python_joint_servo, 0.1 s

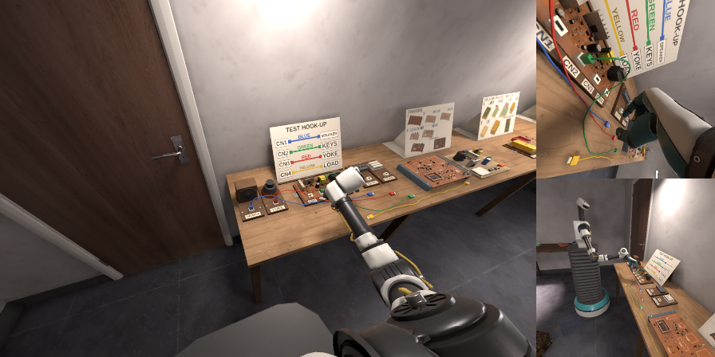R joints 12 35 87 -10 -67 2, 468 -581 129, -15 -66 -73, 98 -21 -1, 12, tips 15 28 124, 15 66 125, 6 43 74, -10 40 66, -21 39 60. Torso joints 387. Base. Head -20 42. Camera 78 -26 694, 69 -25 -68, -34 -94 1
arm.servo_j([0.217, 0.609, 1.513, -0.171, -1.165, 0.027])
arm.gripper.move(0.012)
arm.move_thumb(0.015, 0.028, 0.124)
arm.move_index(0.015, 0.066, 0.125)
arm.move_middle(0.006, 0.043, 0.074)
arm.move_ring(-0.010, 0.040, 0.066)
arm.move_little(-0.021, 0.039, 0.060)
torso.move(0.387)
base.move(0.000, 0.000, 0.000)
head.move(-0.347, 0.734)

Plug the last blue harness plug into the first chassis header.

arm.servo_j([0.216, 0.608, 1.519, -0.173, -1.169, 0.027])
arm.move_ring(-0.010, 0.041, 0.067)
base.move(-0.002, -0.033, 0.000)
